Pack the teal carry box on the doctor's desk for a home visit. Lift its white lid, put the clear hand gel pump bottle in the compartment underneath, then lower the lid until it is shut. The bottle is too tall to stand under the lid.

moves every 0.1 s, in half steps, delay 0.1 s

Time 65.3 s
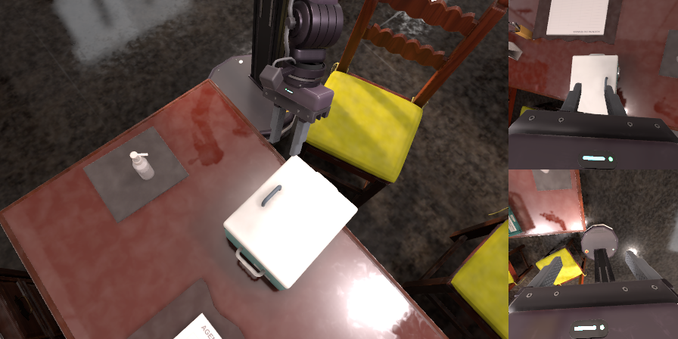C568 R446610440500600500437500577110e433547515 L517640319488585448432531566039e570562414

hold
hold
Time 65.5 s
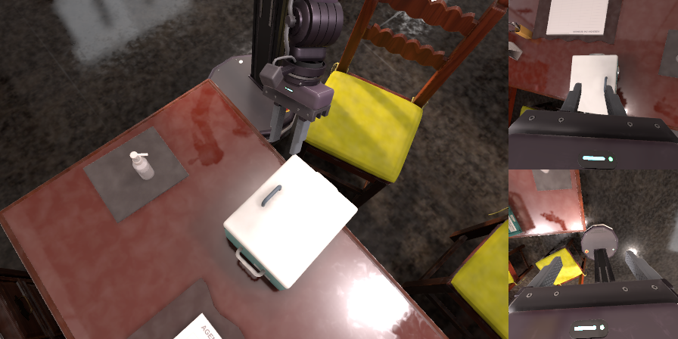C568 R446610440500600500437500577110e433547515 L517639320488585448432531566039e570562415

hold
R501502504
R501508504e502510496 L501506504e497510495
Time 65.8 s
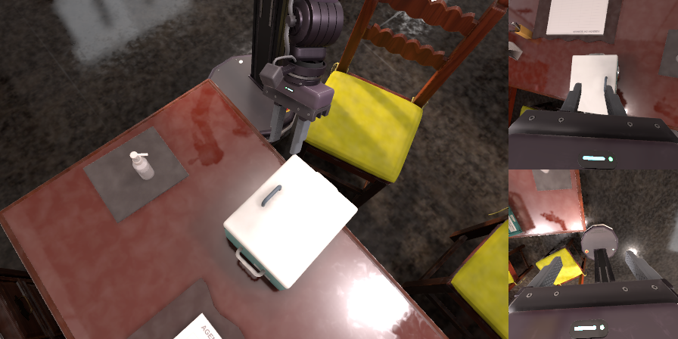C568 R446610440500600500437500577110e433547515 L518639320488585448432531566039e570562415

R501518504e504520495 L501518504e497522495
R501528504e504532495 L499528503e497534495
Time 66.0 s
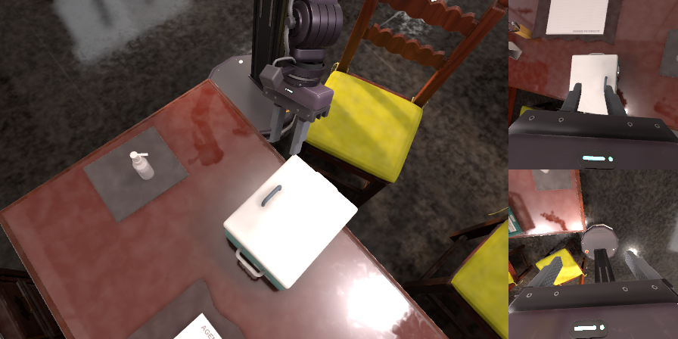C568 R446612440500600500437500577110e433547515 L518641320488585449432531566039e570562415

R501538504e501540494 L499536503e497540495
R501548504e497544495 L501546504e498544494
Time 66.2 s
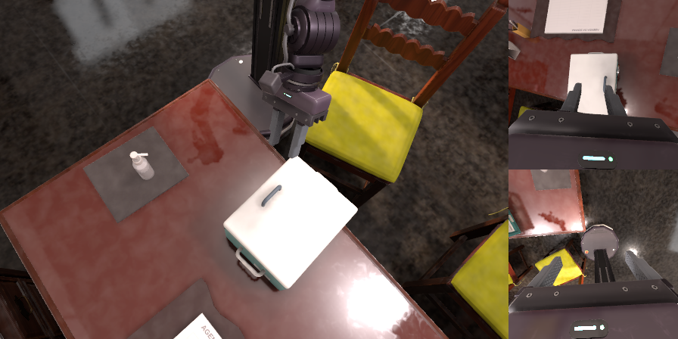C568 R446614440500600500437500577110e433551515 L517644320488585448432531566039e570566414

R501550504e494544494 L501548504e498544494
R501544504e498542494 L501540504e498542494
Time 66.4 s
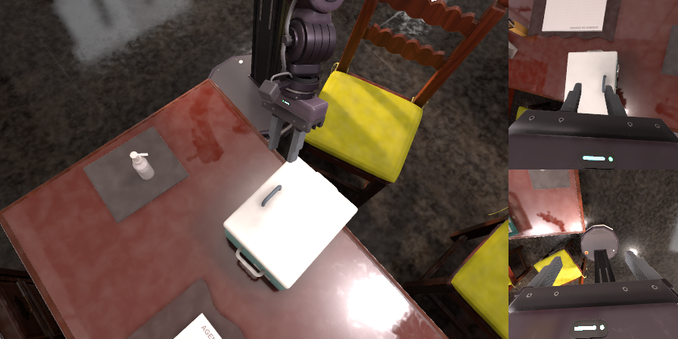C568 R446620440500600500437500577110e432556515 L517649320488585449432531566039e570571414

R501538504e501540494 L501536504e497542495
R502534503e506540494 L501534504e498540497
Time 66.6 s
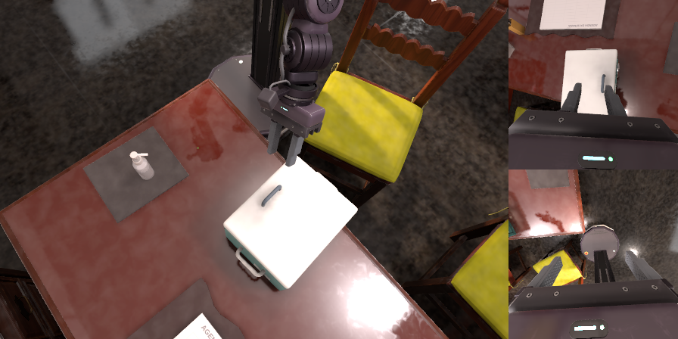C568 R446625440500600500437500577110e432560515 L517654320488585449432531566039e570575414

R502536503e506540494 L502536503e497540495
R499540503e502540496 L501538502e497542495
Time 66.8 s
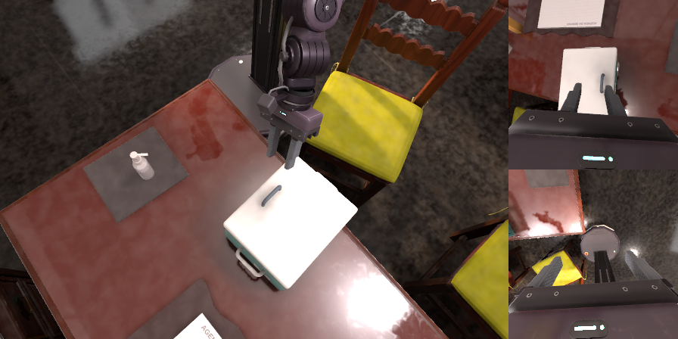C568 R446630440500600500437500577110e432565515 L517660320488585448432531566039e570580414

R499538503e502540496 L499536503e497540495
R501538504e502540496 L499536503e498540497
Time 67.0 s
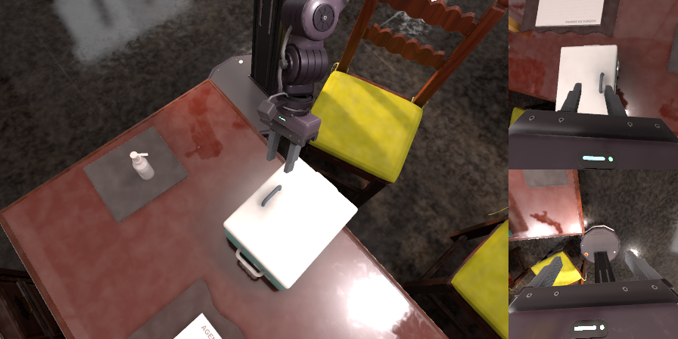C568 R446634440500600500437500577110e432569515 L518663320488585448432531566039e570584414

R501536504e504540495 L501534504e496540498
R501538504e502542496 L501536504e498542497
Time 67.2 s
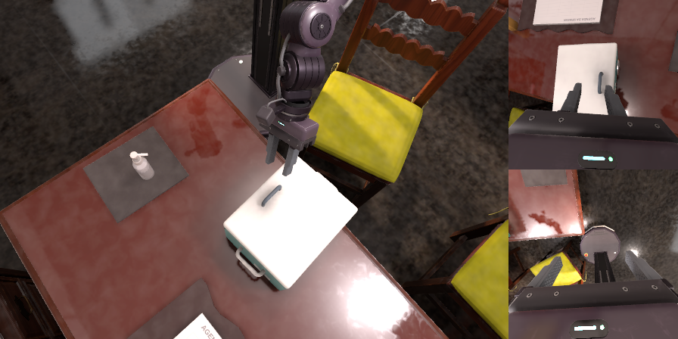C568 R446639440500600500437500577110e432573515 L517669320488585448432531566039e570588414

R501538504e504540495 L501536504e498542497
R501540504e502542496 L501538502e497542495
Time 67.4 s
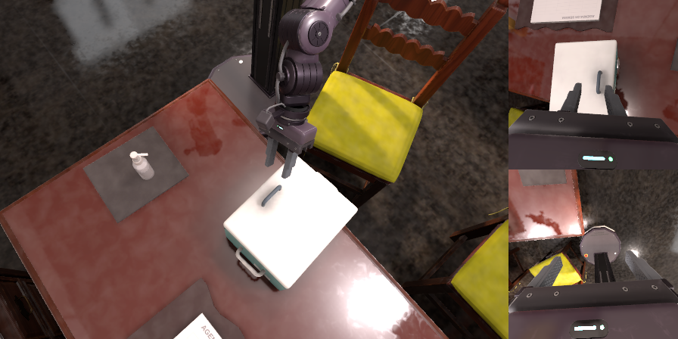C568 R446643440500600500437500577110e432578515 L517673320488585448432531566039e570593414

R499538503e504542495 L501536502e497542495
R499540503e504542495 L501538504e498542497
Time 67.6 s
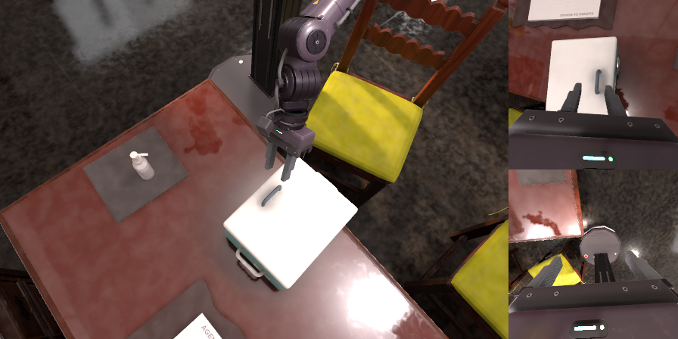C568 R446648440500600500437500577110e432582515 L518677320488585448432531566039e570597414

R502540503e504542495 L501538504e498542497
R501534504e508540497 L499532503e496540498
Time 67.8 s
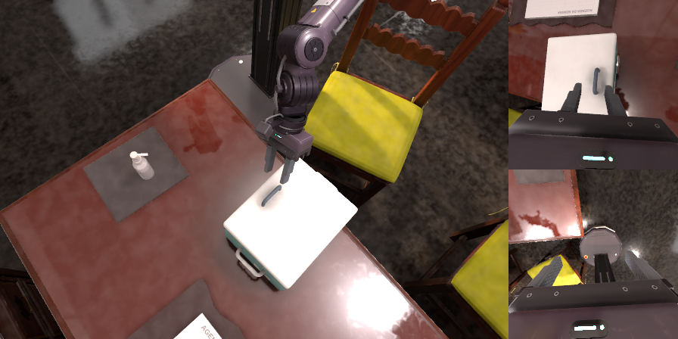C568 R446653440500600500437500577110e432587515 L517682320488585449432531566039e570602414

R501522504e513532498 L499520503e496534501
R501512504e509518496 L502510503e497520499
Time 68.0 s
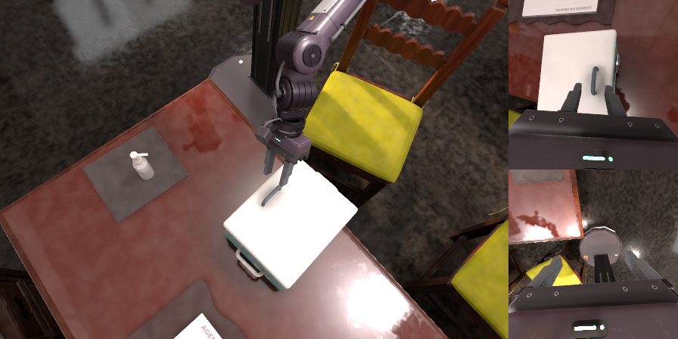C568 R446656440500600500437500577110e432591515 L517686320488585449432531566039e570606414

hold
hold
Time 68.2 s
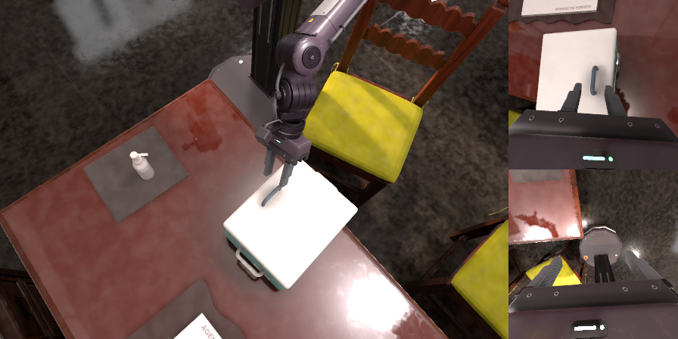C568 R446657440500600500437500577110e433594515 L518686320488585448432531566039e570609415

hold
hold
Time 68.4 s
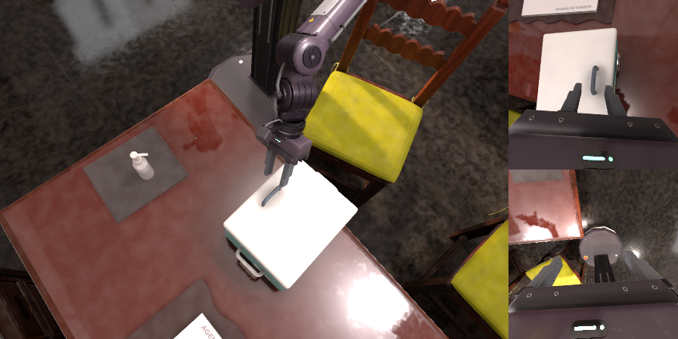C568 R446657440500600500437500577110e433594515 L518686320488585448432531566039e570609415

hold
L499512498500500500484
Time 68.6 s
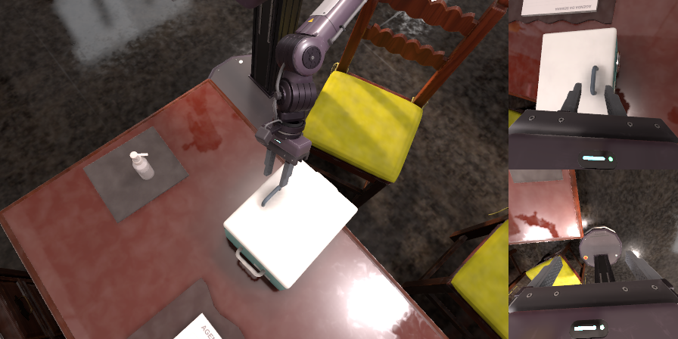C568 R446657440500600500437500577110e433594515 L518686320488585448432531566039e570609415

L499528491
L498542482
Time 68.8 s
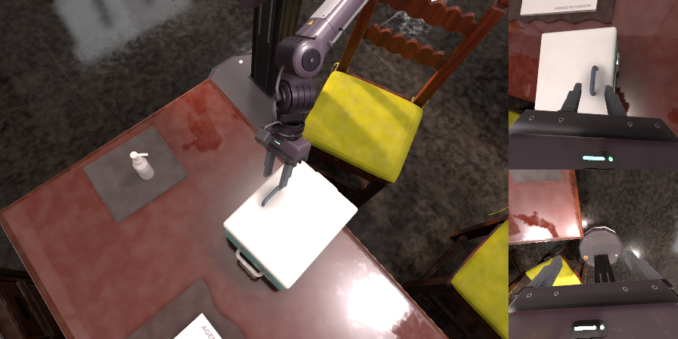C568 R446657440500600500437500577110e433594515 L517688319488585449432530566039e570609414

L497550478
L497542481
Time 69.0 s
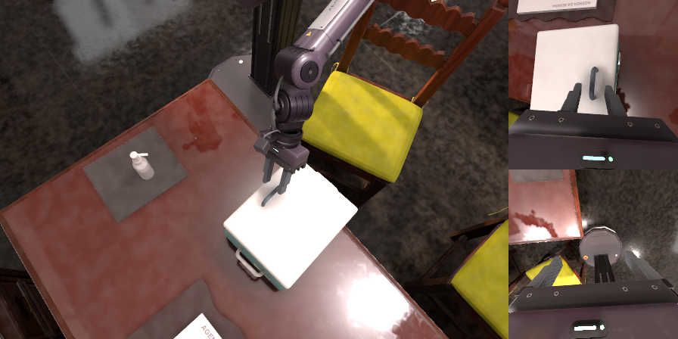C568 R446657440500600500437500577110e433594515 L517694316488585449432530566037e569611411

L497526488
L499510496
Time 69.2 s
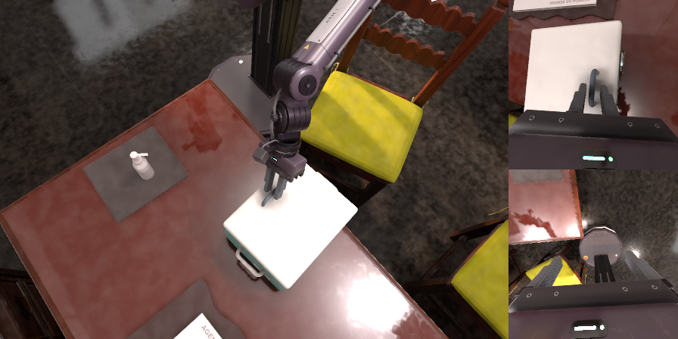C568 R446657440500600500437500577110e433594515 L517698314488585449432530566023e568614408

hold
hold
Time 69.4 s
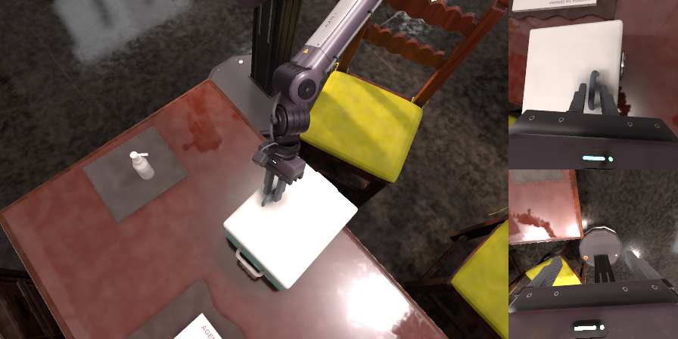C568 R446657440500600500437500577110e433594515 L517700313488585449432531566023e568614407

L499496503498500501476
hold
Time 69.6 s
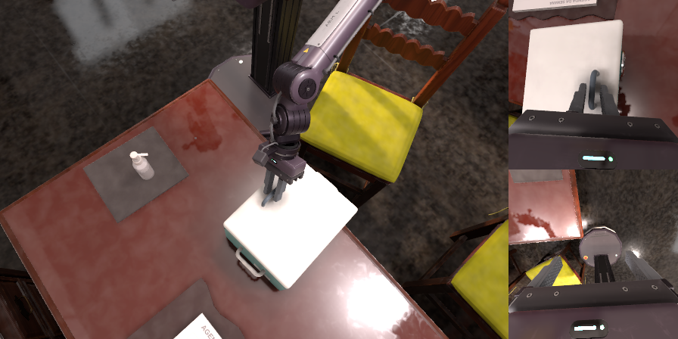C568 R446657440500600500437500577110e433594515 L517699313488585448432531566023e568615407

hold
hold
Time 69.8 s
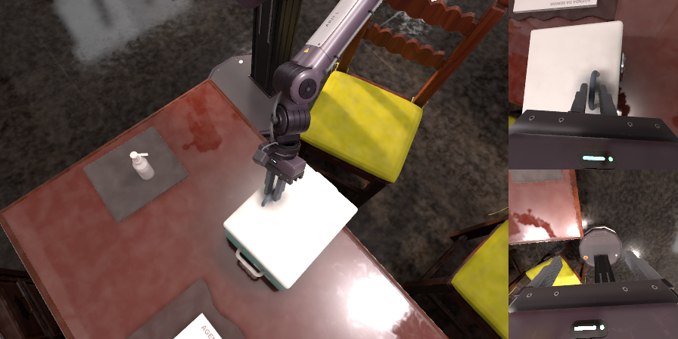C568 R446657440500600500437500577110e433594515 L517699313488585448432531566013e568615407

L499500506
hold
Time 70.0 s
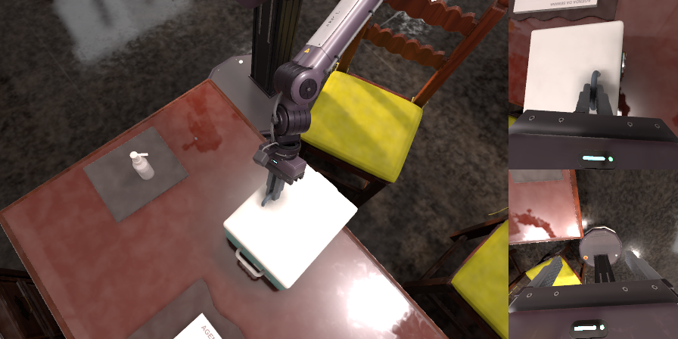C568 R446657440500600500437500577110e433594515 L517699313488585448432531566010e568615407

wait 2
L502476503
L506450498503500501500
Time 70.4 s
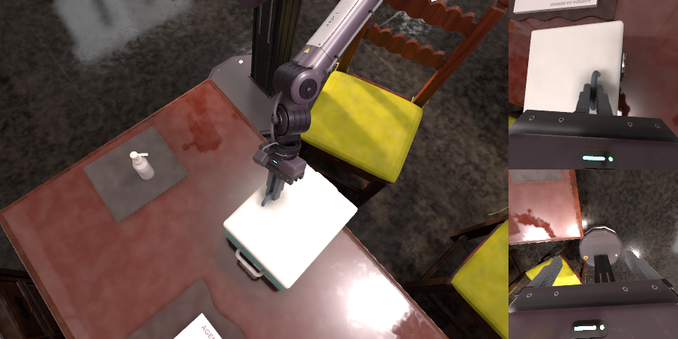C568 R446657440500600500437500577110e433594515 L517699313488585448432531566009e568615407

L514424488501498502500
L522412483499498503500
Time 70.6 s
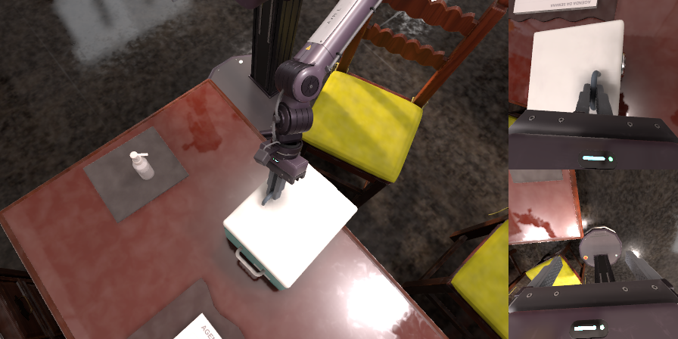C568 R446657440500600500437500577110e433594515 L517697313487585449432530567010e568613408

L531414475502498503500
L537420468
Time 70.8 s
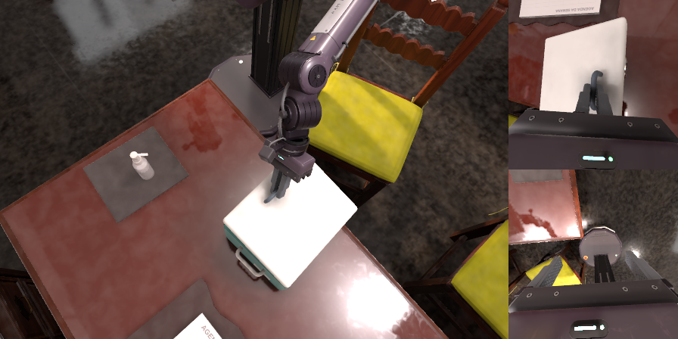C568 R446657440500600500437500577110e433594515 L519686311486586450432528568010e568611410

L542424462501496502500
L548430456501496502500
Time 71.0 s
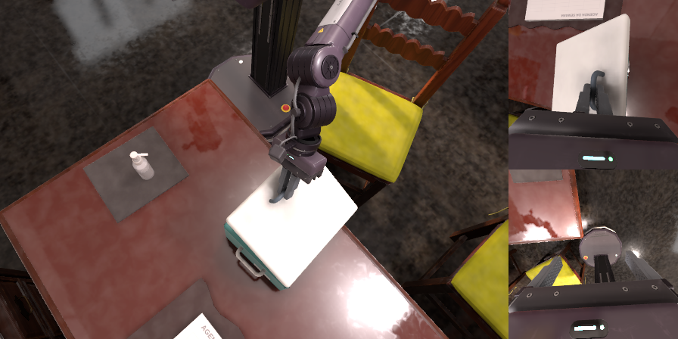C568 R446657440500600500437500577110e433594515 L523677307484586452432526569009e566609411

L555440452501496502500
L557450448501496502500
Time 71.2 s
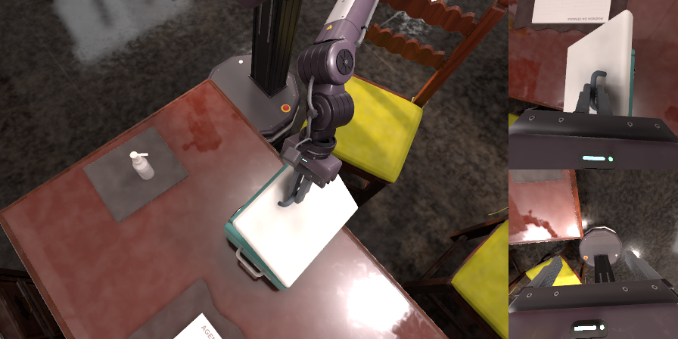C568 R446657440500600500437500577110e433594515 L528670302483587453432524569010e563608410

L560462446501496502500
L558472447501496502500
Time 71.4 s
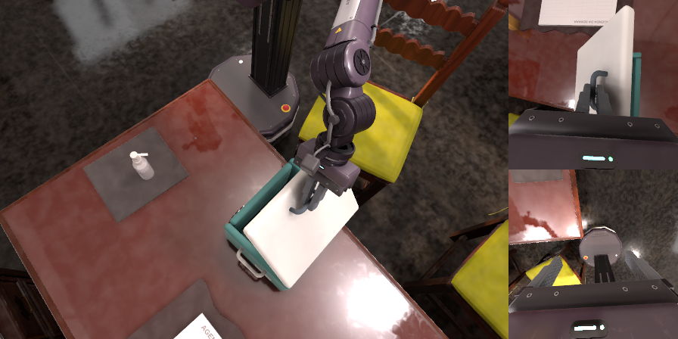C568 R446657440500600500437500577110e433594515 L534664297482587454431522569010e559608407

L550484455
L537494468500496500510
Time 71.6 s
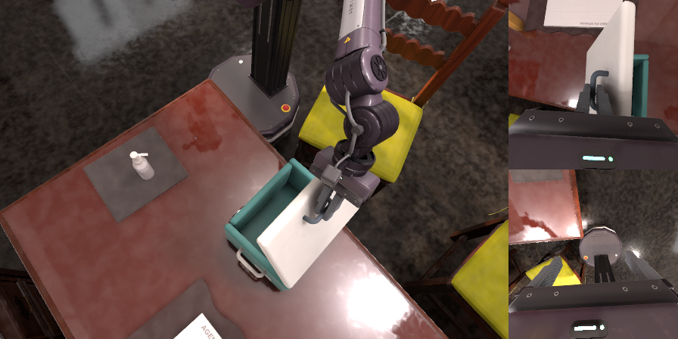C568 R446657440500600500437500577110e433594515 L540661291481587455431521569010e555610403

L521500484499496498509
hold
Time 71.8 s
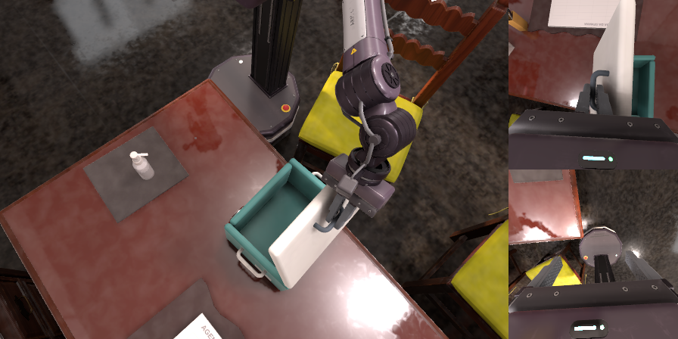C568 R446657440500600500437500577110e433594515 L544659287480587455431520569010e552613400

hold
R501498504
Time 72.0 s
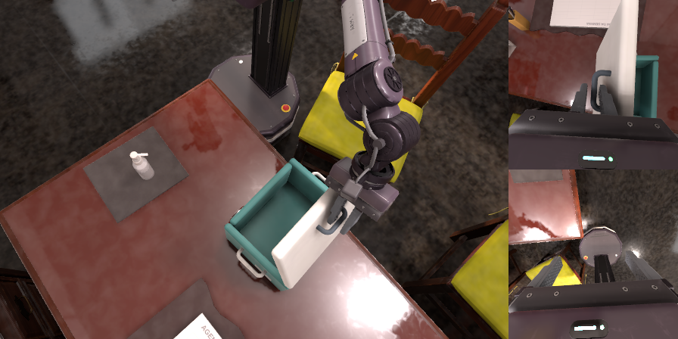C568 R446657440500600500437500577110e433594515 L545660286481587455430521569020e552613399

L500496507500500500500
hold
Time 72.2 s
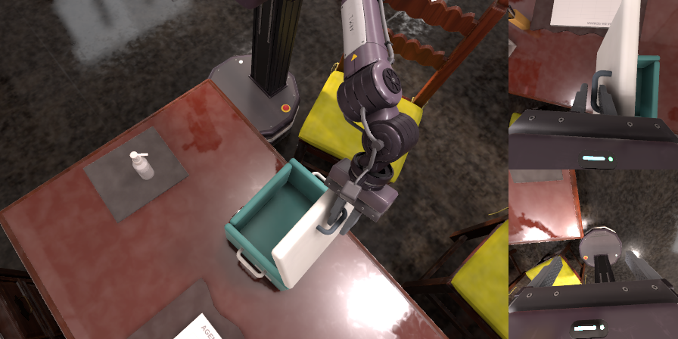C568 R446657440500600500437500577110e433594515 L545660286482587454430521568019e552613399

hold
hold
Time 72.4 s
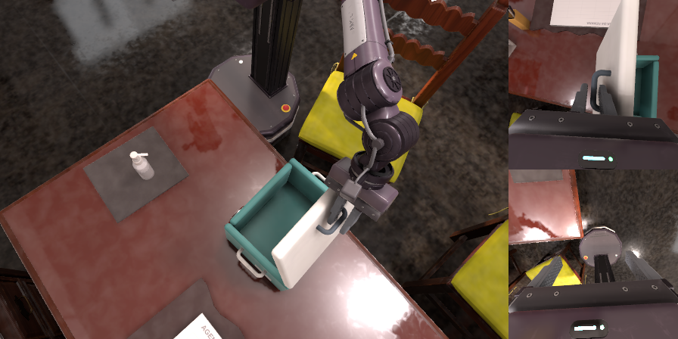C568 R446657440500600500437500577110e433594515 L545660286481587455430521568019e552613399

L499498503
hold
hold
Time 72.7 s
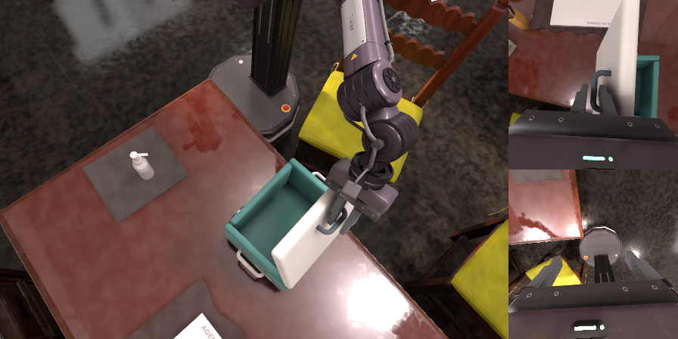C568 R446657440500600500437500577110e433594515 L545660286481587455430521568019e552613399

hold
L500486507
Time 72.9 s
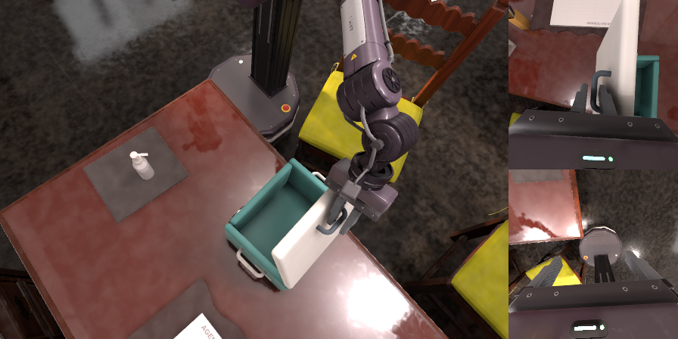C568 R446657440500600500437500577110e433594515 L545660286481587455430521568019e552613399

L498472511
L492450517500498500500
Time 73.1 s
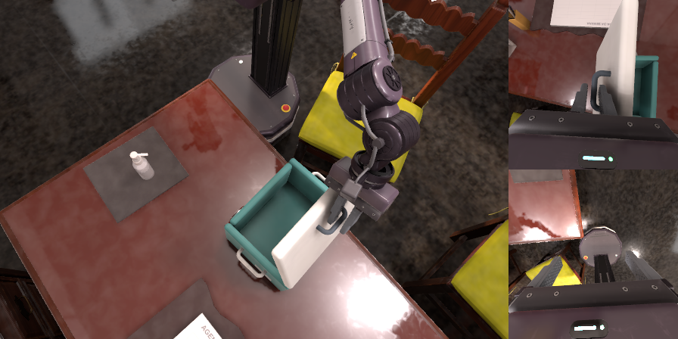C568 R446657440500600500437500577110e433594515 L544658286481587455430521568019e552613399

L488436522499498498500
L481436529494498494500
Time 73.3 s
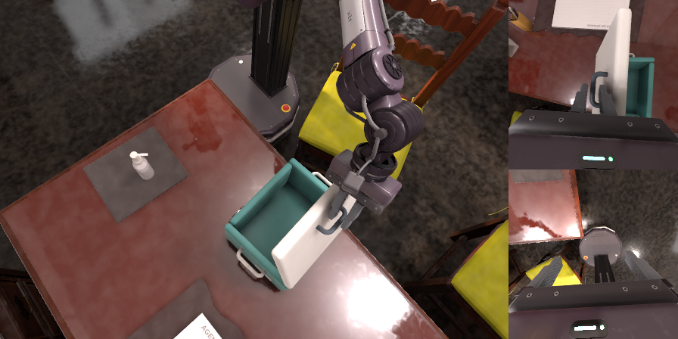C568 R446657440500600500437500577110e433594515 L543652288482587454429521568019e550611400

L474448537491498489500
L462472544486500486500e518466546
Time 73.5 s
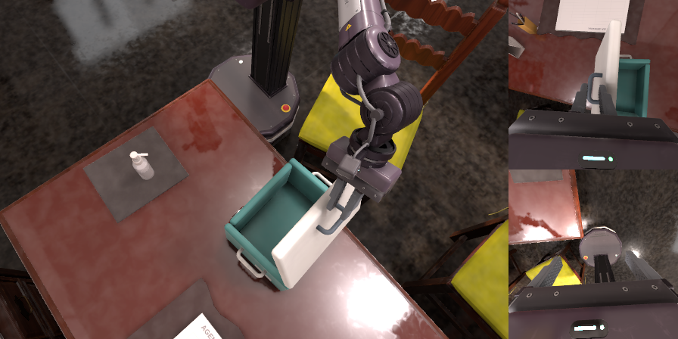C568 R446657440500600500437500577110e433594515 L541646291485586452430525566019e549607403

L449496553481500482503e545478547
L437520561479502483500e565500536
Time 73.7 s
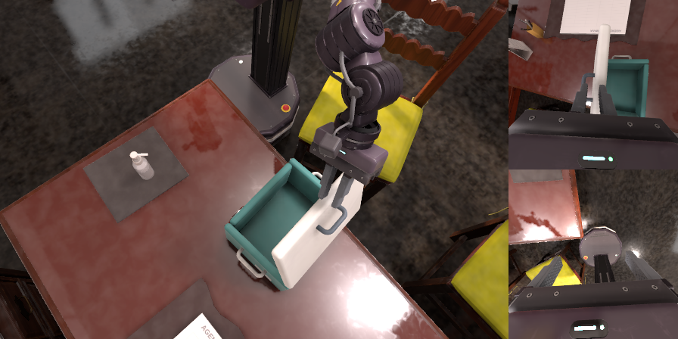C568 R446657440500600500437500577110e433594515 L536644296490584446431533565019e551603409

L428536565482508491511e573524519
L417550562486516504500e575542505
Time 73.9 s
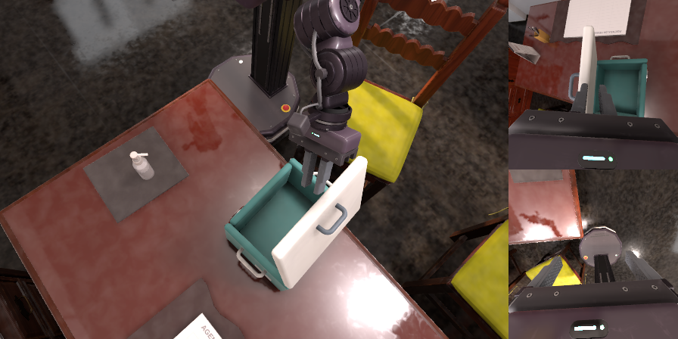C568 R446657440500600500437500577110e433594515 L528647303494580440435542563019e559602414

L410558560491522518521
L406566560494526528500
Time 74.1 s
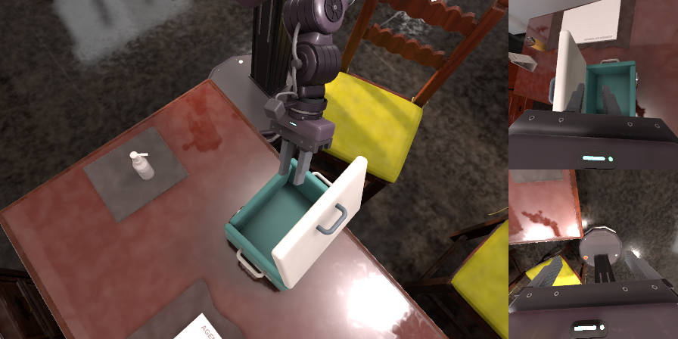C568 R446657440500600500437500577110e434594515 L519653309487576436438543565037e568607415

L404568561497528531509
L401568561497530531500
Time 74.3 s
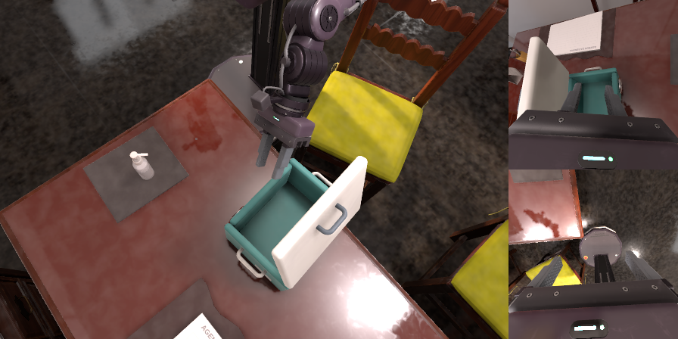C568 R446657440500600500437500577110e433594515 L511659314476574437439539569040e576614415

L399568562495530532509
L401566563495528532500
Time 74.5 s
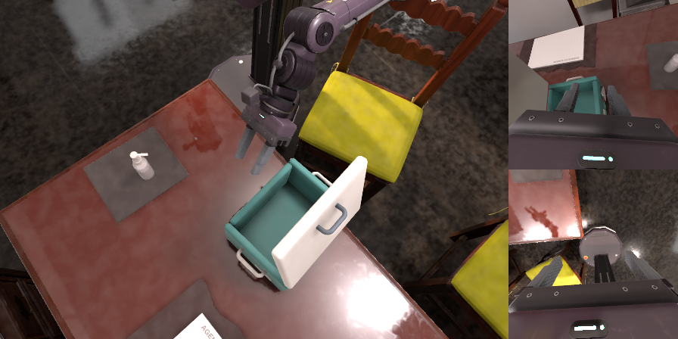C568 R446657440500600500437500577110e433594515 L497668322457567440444532576055e583622414

L405566563495524532507
L408566561495514529500
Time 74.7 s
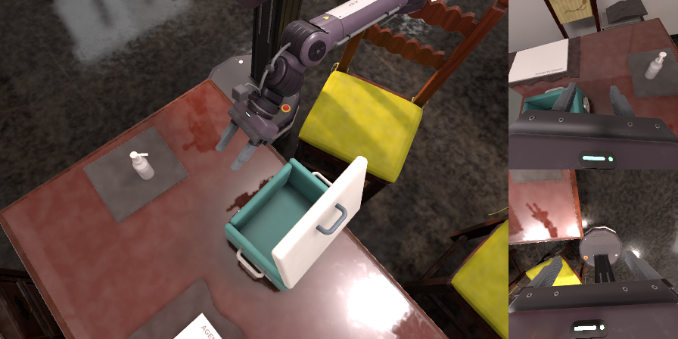C568 R446657440500600500437500577110e433594515 L486676329443560444448527581064e586630413

L410566560494502528506
L411566557494494528500
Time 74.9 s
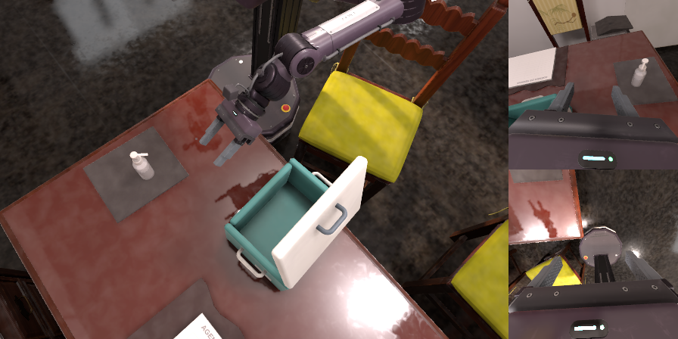C568 R446657440500600500437500577110e433594515 L476683335435552445449523583070e587635411

L412566556496488527506
L415566556496486527500
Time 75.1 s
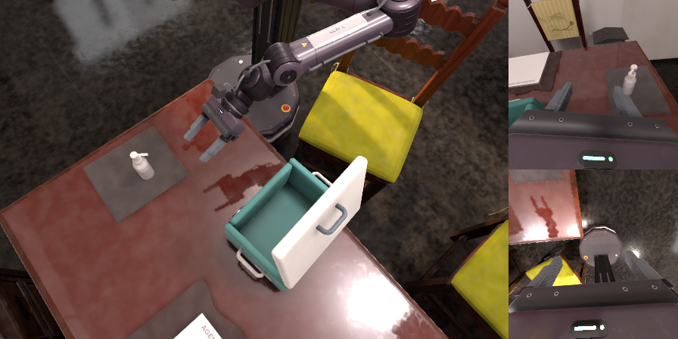C568 R446657440500600500437500577110e433594515 L466691341432544442444519580076e585640406

L415566556494488528505
L416564554494488528500
